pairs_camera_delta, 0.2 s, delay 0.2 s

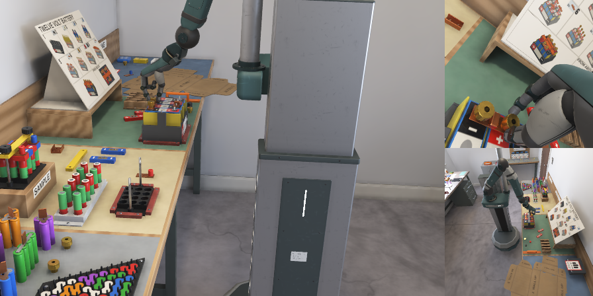R -229 -167 1669, -4 92 38, -95 -16 27, 7, tips 9 30 125, 19 59 126, 7 45 71. Base. Camera 1431, 4 -93 -37

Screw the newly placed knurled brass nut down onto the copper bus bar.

position x=+0 y=+0 z=+0 rotation rx=-0.1 ry=+0.0 rz=+0.0 grip=+2 thumb thumb_x=+7 thumb_y=-3 thumb_z=-1 index index_x=-4 index_y=+4 index_z=+0 middle middle_x=+0 middle_y=+0 middle_z=-1
